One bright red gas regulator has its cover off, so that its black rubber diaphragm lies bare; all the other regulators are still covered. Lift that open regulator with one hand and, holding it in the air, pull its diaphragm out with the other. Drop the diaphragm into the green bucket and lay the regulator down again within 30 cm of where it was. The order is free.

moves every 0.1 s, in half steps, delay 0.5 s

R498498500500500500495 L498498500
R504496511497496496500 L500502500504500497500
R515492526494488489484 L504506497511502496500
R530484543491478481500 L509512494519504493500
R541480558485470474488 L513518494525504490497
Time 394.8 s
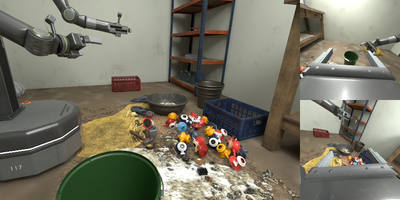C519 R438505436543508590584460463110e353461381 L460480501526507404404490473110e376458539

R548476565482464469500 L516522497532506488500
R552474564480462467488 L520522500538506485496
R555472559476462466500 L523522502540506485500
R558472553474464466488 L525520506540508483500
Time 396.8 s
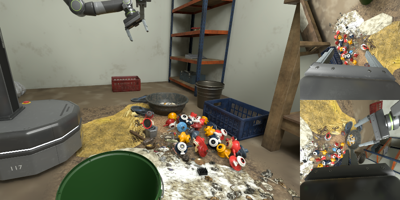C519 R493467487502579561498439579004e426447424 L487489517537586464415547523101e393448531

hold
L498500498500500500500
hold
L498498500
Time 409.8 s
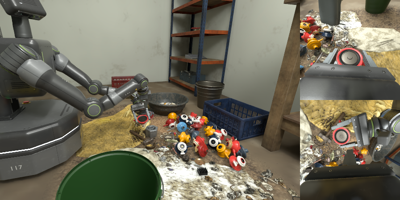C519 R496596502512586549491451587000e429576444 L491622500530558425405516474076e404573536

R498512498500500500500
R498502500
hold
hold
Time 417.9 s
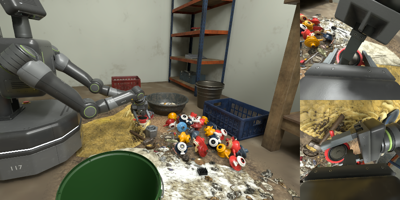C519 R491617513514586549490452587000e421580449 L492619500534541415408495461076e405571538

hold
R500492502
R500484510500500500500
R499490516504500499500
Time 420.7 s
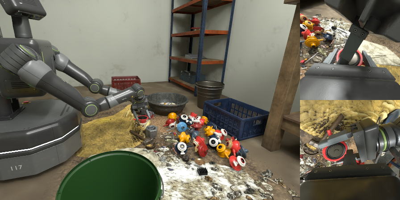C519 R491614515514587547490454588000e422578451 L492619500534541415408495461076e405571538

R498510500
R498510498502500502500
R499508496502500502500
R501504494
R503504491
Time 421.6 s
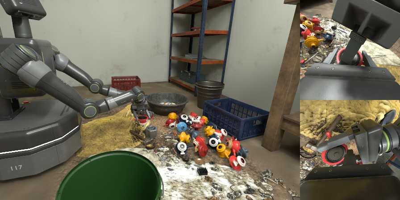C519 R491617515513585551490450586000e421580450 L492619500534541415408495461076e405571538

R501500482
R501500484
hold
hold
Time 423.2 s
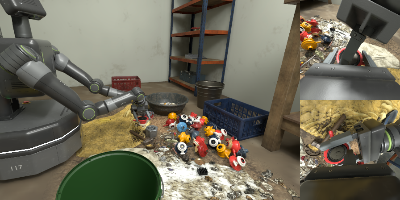C519 R491616510514585551490450586000e421582447 L492618496533539414408494462076e406571536

R498496500494500499500
hold
R500498500496500499500
R500498500494500499500
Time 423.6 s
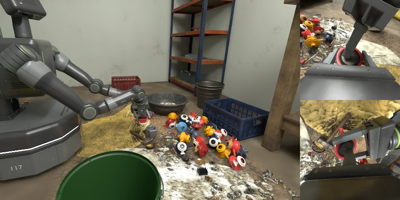C519 R492616507515589543489458590000e422581447 L492619500534541415408495461076e405571538

R500496500492498499500
R498496500492498499500
R498496500494500499500
R500496500494500499500
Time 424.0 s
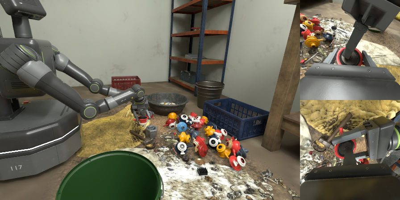C519 R492616507515590540489461591000e422580448 L492619500534541415408495461076e405571538

R500496500491500497500
R498496500491500497500
hold
R500498500
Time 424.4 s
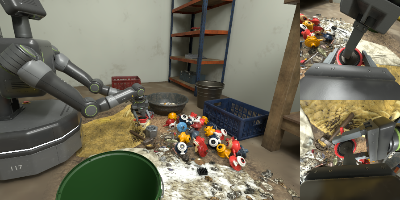C519 R492616507515592535488466593000e422579450 L492619500534541415408495461076e405571538

hold
hold
R500496500506500501500
R498494502514500501500
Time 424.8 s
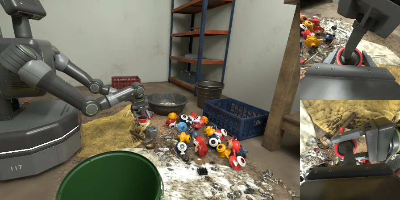C519 R492615507516594530488472595000e422578452 L492619500534541415408495461076e405571538

R496494513519500503500
R496496525519502503500
R496496533517502503500
R494498534514500501500
R496496521
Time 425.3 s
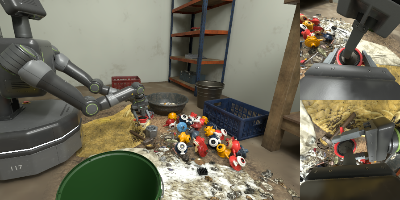C519 R492615507516593532488470595000e423578452 L492619500534541415408495461076e405571538

R497498507
hold
hold
hold
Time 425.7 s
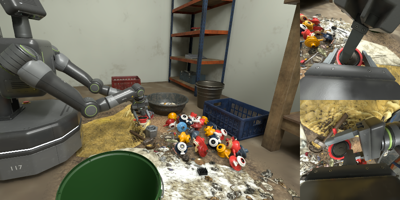C519 R492614512514589544490457590000e422579451 L492619500534541415408495461076e405571538

R499500496495500497500
R499504492489500496500
R499506492487498494500
R501506494489498494500
R501506494495500497500
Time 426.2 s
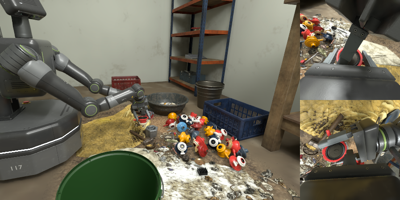C519 R491614515514587547490454588000e422579451 L492619500534541415408495461076e405571538

R499508496
R500508498502500500500
R500504498
R500502498
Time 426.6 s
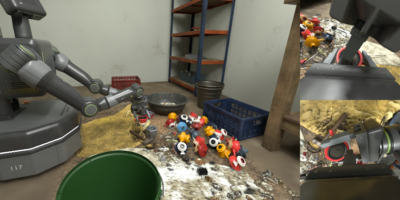C519 R491616513517590540487461591000e421579453 L492619500534541415408495461076e405571538

R502504498
R501504496
R501502492498500498500
R503502491
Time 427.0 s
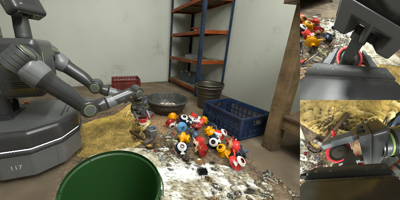C519 R491617513518590540487462591000e420579453 L492619500534541415408495461076e405571538

R503502491496500499500
hold
hold
R501502494
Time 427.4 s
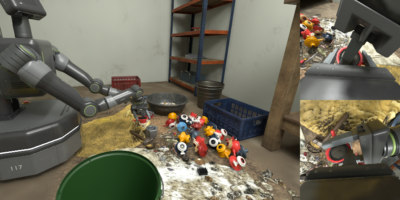C519 R491618513517590540487461591000e420579452 L492620499534541415408495461076e405571538

hold
R501502496
R500494502502500500500
R500486510504500501500
R501492516506500501500
R502504514506500501500
R501510504
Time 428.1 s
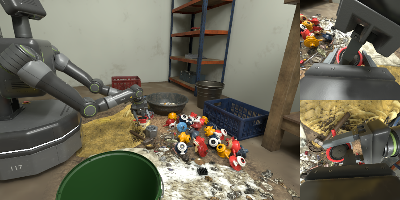C519 R491618512518590539487463592000e420580452 L492619499534541415408495461076e405571538

R499506496
R501504492
R502502489
R502500487
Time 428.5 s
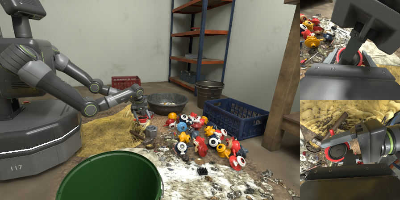C519 R491616514517589542487460591000e421579452 L492619500534541415408495461076e405571538

R503500483
R502500479496502499500
R502498477
R503498481494500499500
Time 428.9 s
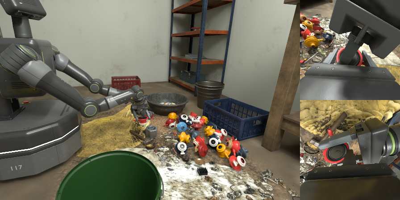C519 R492618514517588543487458590000e421579452 L492619500534541415408495461076e405571538

R503500483
hold
hold
R500498498494500499500
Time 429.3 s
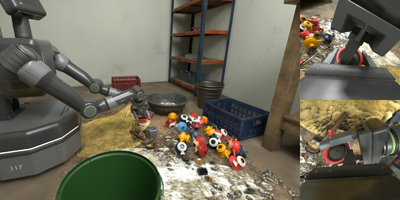C519 R492618513517588544487458590000e421580451 L492619498533540415408495461076e405571537

R500494500489500498500
R499490504485500497500
R497488509485500497500
R496490513496500499500
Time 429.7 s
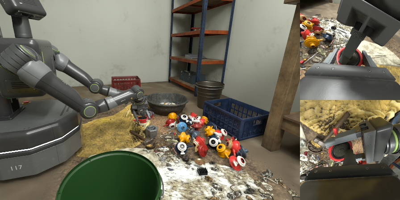C519 R492617511517589542487459590000e421580450 L492619499534541415408495461076e405571538

R495494515506500501500
R495496515509500503500
R494496511508500501500
hold
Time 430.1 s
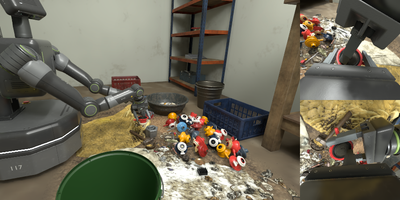C519 R492617511518592536487466593000e421578453 L492619500534541415408495461076e405571538

R498498502
hold
hold
R500504500496500501500
